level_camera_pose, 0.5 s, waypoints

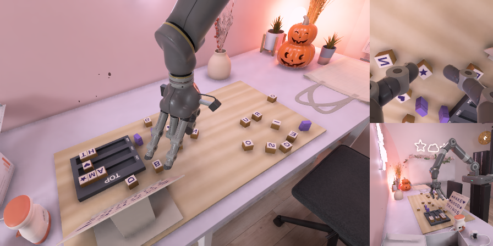R -24 414 413, -2 100 -2, -53 -3 -85, 33, tips 0 -30 175, 30 122 160, 0 27 179, -30 124 158. Base. Camera 510, -3 66 75, 100 5 0
R494603353498600498447497415033t500500500i500500500m500500500r500500500 B500500500

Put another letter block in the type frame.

R524603364497600500406497466033i500504496r500502498
